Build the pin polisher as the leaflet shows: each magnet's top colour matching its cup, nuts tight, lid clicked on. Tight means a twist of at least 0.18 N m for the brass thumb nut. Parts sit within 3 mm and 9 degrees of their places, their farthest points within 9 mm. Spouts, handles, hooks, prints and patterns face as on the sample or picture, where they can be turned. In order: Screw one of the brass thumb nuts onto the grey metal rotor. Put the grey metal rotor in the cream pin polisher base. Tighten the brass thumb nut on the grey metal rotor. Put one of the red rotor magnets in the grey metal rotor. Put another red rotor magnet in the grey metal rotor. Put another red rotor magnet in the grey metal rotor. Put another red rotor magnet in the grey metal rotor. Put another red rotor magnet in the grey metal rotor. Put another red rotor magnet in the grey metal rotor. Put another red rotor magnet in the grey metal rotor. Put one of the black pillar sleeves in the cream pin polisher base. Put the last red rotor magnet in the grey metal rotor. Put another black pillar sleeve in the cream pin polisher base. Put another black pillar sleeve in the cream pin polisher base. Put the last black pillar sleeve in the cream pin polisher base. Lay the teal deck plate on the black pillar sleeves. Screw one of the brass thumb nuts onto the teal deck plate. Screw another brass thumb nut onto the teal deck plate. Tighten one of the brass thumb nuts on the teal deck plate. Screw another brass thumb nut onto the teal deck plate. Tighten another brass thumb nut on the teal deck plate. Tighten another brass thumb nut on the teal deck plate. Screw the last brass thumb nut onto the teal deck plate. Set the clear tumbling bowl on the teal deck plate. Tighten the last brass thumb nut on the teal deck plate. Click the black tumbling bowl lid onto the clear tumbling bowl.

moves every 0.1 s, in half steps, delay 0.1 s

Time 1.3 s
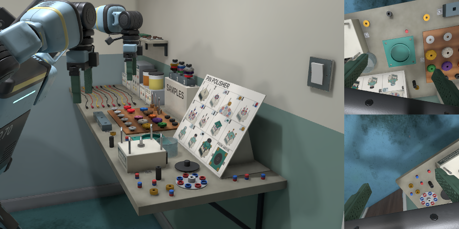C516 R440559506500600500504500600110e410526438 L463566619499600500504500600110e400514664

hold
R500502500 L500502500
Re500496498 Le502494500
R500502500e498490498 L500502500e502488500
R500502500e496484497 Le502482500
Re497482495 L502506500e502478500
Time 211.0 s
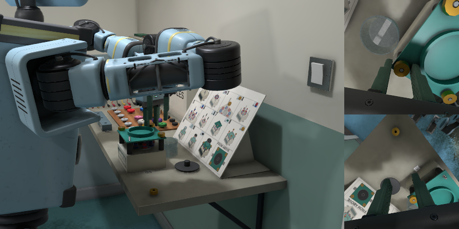C516 R491579525500600500401500515035e527529457 L483604580498600500426499432032e421524617

L500500500500600500500e500506502
L500502500500618500500
L500500500500618500500
L500500500500618502500e499508504
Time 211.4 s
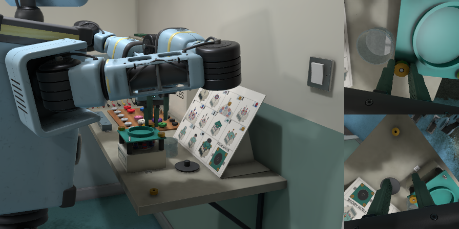C516 R491579525500600500401500515035e527529457 L483604580499600501401499485023e421525618

L500500500500620502500
L500500500498618502500e498508502
L502500500498614502500
L502502500500612502500
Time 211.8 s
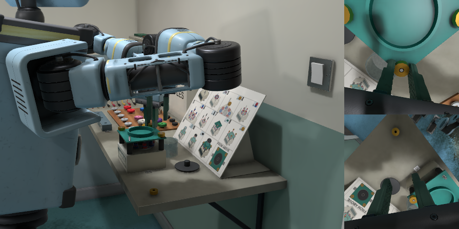C516 R491579525500600500401500515035e527529457 L483604580499600501426499567023e420528619

L502502500500614502500e502506500
L502502500500614502500
L502502500500614502500
L502502500500614502500e502506500
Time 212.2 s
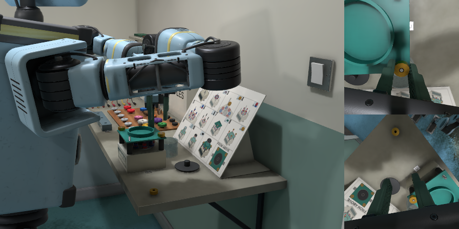C516 R491579525500600500401500515035e527529457 L483604580499600500502500600023e420529619

L502502498500614502500
L502502498500612502500
L502502498500612500500e500506500
L500502498498614500500
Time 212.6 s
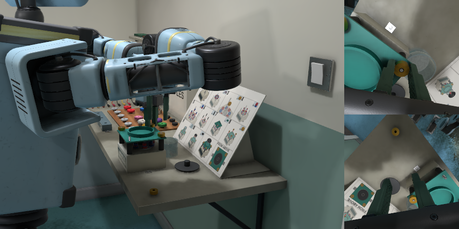C516 R491579525500600500401500515035e527529457 L483604580499600500577501564023e420531619

L500502498498614502500e500504500
L500502498498614502500
L500502498498614502500
L500502498498612502500e502504500
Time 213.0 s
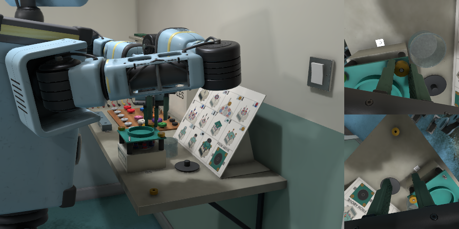C516 R491579525500600500401500515035e527529457 L483604580499600501599501484023e419532620

L500502498499612504500
L498502498499614504500
L498502498499614504500e502504498
L498502498499614504500
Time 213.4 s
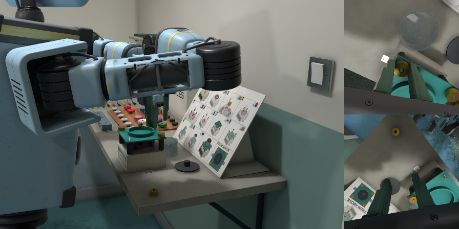C516 R491579525500600500401500515035e527529457 L483604580499600500553501415023e419534620

L498502500500614502500
L498502500500606502500e502502498
L498502500500566502500
hold
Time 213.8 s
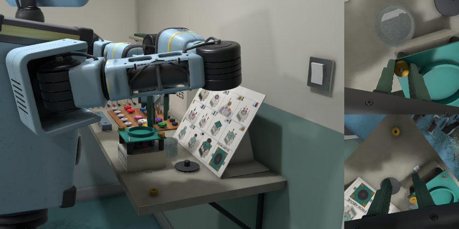C516 R491579525500600500401500515035e527529457 L483604580499600500473500404023e419534620

hold
hold
L498502500502454502510
L498500500502406502509
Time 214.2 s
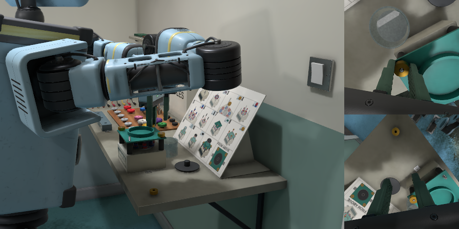C516 R491579525500600500401500515035e527529457 L483604580499600500463500407023e419534620

L500500500500388500500e502494498
L502498500500388500500
L500498500502388500500
L500500500502388500500e500494498
